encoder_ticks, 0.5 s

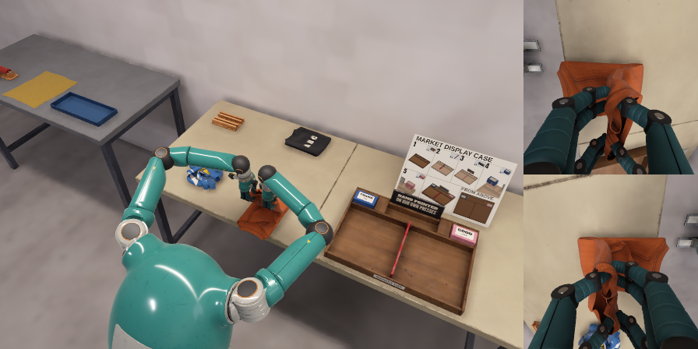R joints 111 45 -64 92 79 -92 -110, 577 -43 927, 25 3 -97, -97 0 -25, 0, tips 0 -9 143, 12 8 145, -12 9 146. L joints 124 51 -85 94 -89 78 72, 573 56 928, 25 -3 -97, 97 1 25, 2, tips 0 10 144, 12 -9 145, -12 -8 145. Torso joints 388. Base. Camera -372 -546 2176, 61 36 -71, 49 -87 -1
3311,2559,1314,3091,2951,996,792,0,0,-9,143,12,8,145,-12,9,146,3463,2626,1082,3121,1038,2940,2865,2,0,10,144,12,-9,145,-12,-8,145,388,0,0,2048

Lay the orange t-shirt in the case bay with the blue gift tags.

3267,2596,1278,3286,2801,1033,943,0,0,-4,141,12,5,144,-12,5,144,3446,2658,1042,3306,856,2892,3055,0,0,6,142,12,-6,144,-12,-6,144,388,0,0,2048
